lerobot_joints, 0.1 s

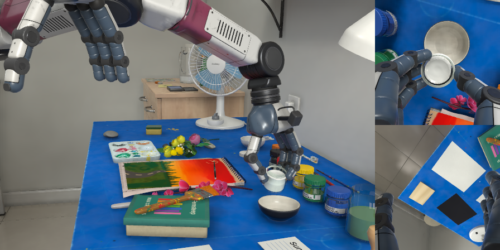R joints 148 -5 61 76 142 77 152, 535 82 311, 0 0 -100, 0 100 0, 126, tips 0 -75 145, 23 74 147, 0 74 147, -23 74 147. L joints 119 -1 -58 74 77 -61 -13, 652 508 85, 19 0 -98, -56 -82 -11, 37, tips 0 28 145, 23 -17 146, 0 -26 146, -23 -20 147. Torso joints 137. Camera 933 -246 351, -54 81 -21, 83 56 1
{"right_j1.pos": 148.4, "right_j2.pos": -4.5, "right_j3.pos": 60.8, "right_j4.pos": 75.8, "right_j5.pos": 141.7, "right_j6.pos": 77.3, "right_j7.pos": 152.1, "right_grip.pos": 100, "right_thumb_x.pos": 0.0, "right_thumb_y.pos": -75.3, "right_thumb_z.pos": 145.1, "right_index_x.pos": 23.0, "right_index_y.pos": 73.6, "right_index_z.pos": 146.7, "right_middle_x.pos": 0.0, "right_middle_y.pos": 73.6, "right_middle_z.pos": 146.7, "right_ring_x.pos": -23.0, "right_ring_y.pos": 73.6, "right_ring_z.pos": 146.7, "left_j1.pos": 119.2, "left_j2.pos": -1.2, "left_j3.pos": -58.0, "left_j4.pos": 74.3, "left_j5.pos": 76.8, "left_j6.pos": -60.7, "left_j7.pos": -13.5, "left_grip.pos": 29, "left_thumb_x.pos": 0.0, "left_thumb_y.pos": 28.1, "left_thumb_z.pos": 144.5, "left_index_x.pos": 23.0, "left_index_y.pos": -16.8, "left_index_z.pos": 146.1, "left_middle_x.pos": 0.0, "left_middle_y.pos": -26.5, "left_middle_z.pos": 146.2, "left_ring_x.pos": -23.0, "left_ring_y.pos": -19.7, "left_ring_z.pos": 146.6, "t1.pos": 137.2}

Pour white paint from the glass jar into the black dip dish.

{"right_j1.pos": 148.4, "right_j2.pos": -4.5, "right_j3.pos": 60.8, "right_j4.pos": 75.8, "right_j5.pos": 141.7, "right_j6.pos": 77.3, "right_j7.pos": 152.1, "right_grip.pos": 100, "right_thumb_x.pos": 0.0, "right_thumb_y.pos": -75.3, "right_thumb_z.pos": 145.1, "right_index_x.pos": 23.0, "right_index_y.pos": 73.6, "right_index_z.pos": 146.8, "right_middle_x.pos": 0.0, "right_middle_y.pos": 73.6, "right_middle_z.pos": 146.8, "right_ring_x.pos": -23.0, "right_ring_y.pos": 73.6, "right_ring_z.pos": 146.8, "left_j1.pos": 118.5, "left_j2.pos": -1.8, "left_j3.pos": -58.6, "left_j4.pos": 73.8, "left_j5.pos": 75.7, "left_j6.pos": -60.7, "left_j7.pos": -12.1, "left_grip.pos": 17, "left_thumb_x.pos": 0.0, "left_thumb_y.pos": 15.8, "left_thumb_z.pos": 141.5, "left_index_x.pos": 23.0, "left_index_y.pos": -11.2, "left_index_z.pos": 144.4, "left_middle_x.pos": 0.0, "left_middle_y.pos": -20.3, "left_middle_z.pos": 145.0, "left_ring_x.pos": -23.0, "left_ring_y.pos": -11.8, "left_ring_z.pos": 144.3, "t1.pos": 137.3}
